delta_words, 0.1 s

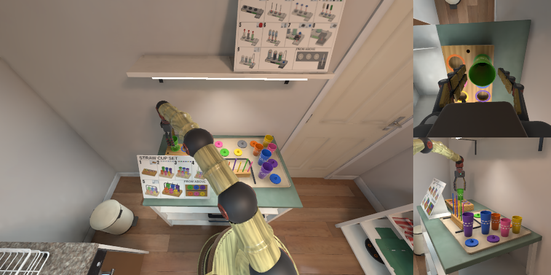R -245 759 659, 1 100 0, 2 0 100, 83. Base. Camera 919, 0 75 67, 100 0 0

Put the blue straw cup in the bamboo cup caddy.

R right 13 up 45 near 3 ccw 1 open 3 B500500500
